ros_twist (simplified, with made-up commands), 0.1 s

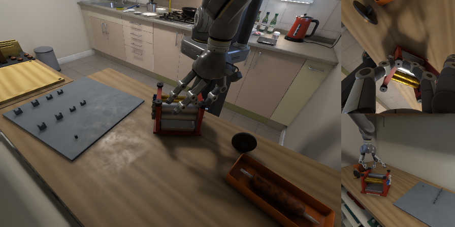R 384 378 161, 1 0 -100, 99 -17 1, 17, tips 0 -20 175, 30 123 159, 0 20 177, -30 119 162. Base. Camera 745 682 480, -45 -62 -65, -84 54 7

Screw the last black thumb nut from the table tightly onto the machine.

twist: {linear: {x: 0.000, y: 0.000, z: 0.000}, angular: {x: -0.02, y: 0.00, z: -1.95}}
gripper: {position: 0.002}
thumb: {thumb_x: 0.000, thumb_y: 0.000, thumb_z: 0.000}
index: {index_x: 0.000, index_y: 0.000, index_z: 0.000}
middle: {middle_x: 0.000, middle_y: 0.000, middle_z: 0.000}
ring: {ring_x: 0.000, ring_y: 0.000, ring_z: 0.000}
cmd_vel: {linear: {x: 0.000, y: 0.000}, angular: {z: 0.00}}
